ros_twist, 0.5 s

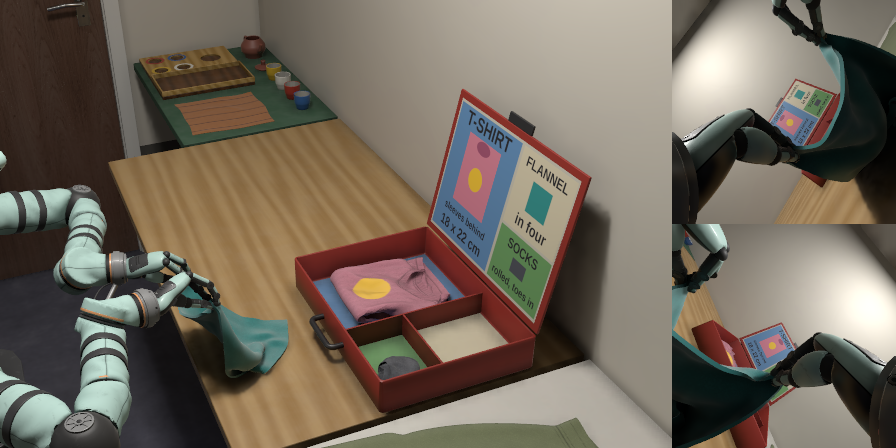R 552 -157 974, 75 0 -66, 60 41 68, 0, tips 11 36 105, 18 41 105, 3 43 106. L 546 16 919, 77 0 -64, -61 31 -73, 0, tips 14 -34 106, 18 -44 106, 3 -38 105. Base. Camera 291 -1420 1882, 32 80 -51, 92 -38 -2

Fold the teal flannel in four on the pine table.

right_twist: {linear: {x: 0.001, y: 0.000, z: 0.002}, angular: {x: 0.02, y: 0.00, z: 0.01}}
right_gripper: {position: 0.000}
right_thumb: {thumb_x: 0.000, thumb_y: 0.000, thumb_z: 0.000}
right_index: {index_x: 0.000, index_y: 0.000, index_z: 0.000}
right_middle: {middle_x: 0.000, middle_y: 0.000, middle_z: 0.000}
left_twist: {linear: {x: 0.001, y: 0.002, z: 0.005}, angular: {x: 0.00, y: 0.00, z: -0.01}}
left_gripper: {position: 0.000}
left_thumb: {thumb_x: 0.000, thumb_y: 0.000, thumb_z: 0.000}
left_index: {index_x: 0.000, index_y: 0.000, index_z: 0.000}
left_middle: {middle_x: 0.000, middle_y: 0.000, middle_z: 0.000}
cmd_vel: {linear: {x: 0.000, y: 0.000}, angular: {z: 0.000}}
